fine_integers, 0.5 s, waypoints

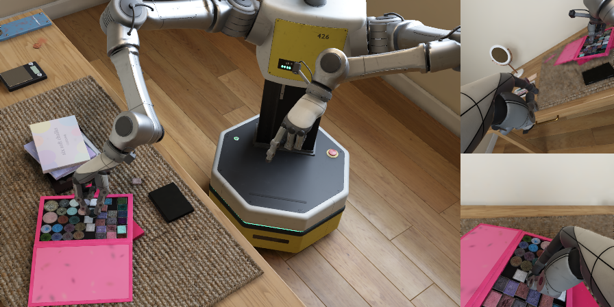R 780 -484 53, 42 12 -90, 23 -97 -2, 0, tips 17 39 135, 17 62 136, 7 48 78, -11 44 69. L 597 -29 183, 16 -8 -98, -89 41 -18, 0, tips 27 -85 102, 31 -118 131, 6 -44 71, -10 -41 63. Camera 1711 -99 1319, -68 -4 -73, -14 99 8
78049,-48373,5274,-29716,-3354,-6799,0,1667,3950,13475,1727,6241,13563,690,4753,7754,-1064,4357,6851,59656,-2926,18322,-16366,25601,-2308,0,2715,-8520,10234,3108,-11843,13096,553,-4389,7081,-1048,-4064,6304

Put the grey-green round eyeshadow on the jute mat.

61888,-41495,5287,-29415,-4544,-6741,0,1671,4194,13405,1748,6041,13501,685,4742,7788,-1067,4355,6906,59627,-2915,18332,-16367,25601,-2306,0,2725,-8491,10256,3130,-11829,13158,568,-4375,6956,-1046,-4067,6296
